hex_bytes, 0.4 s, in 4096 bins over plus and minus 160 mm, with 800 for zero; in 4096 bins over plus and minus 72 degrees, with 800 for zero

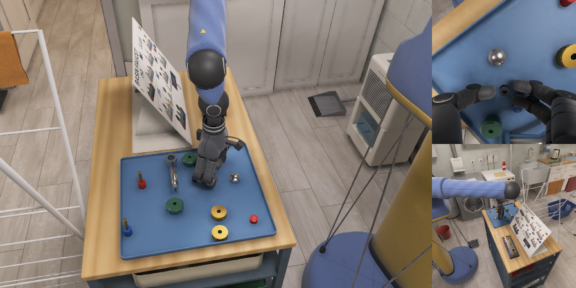R -5 814 736, 0 100 1, -43 1 -91, 30, tips 0 -27 159, 15 26 160, -15 26 160. Camera 837, 0 69 73, 100 0 0

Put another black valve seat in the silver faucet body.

7C380086C800800800CC6800800800800800800800800800
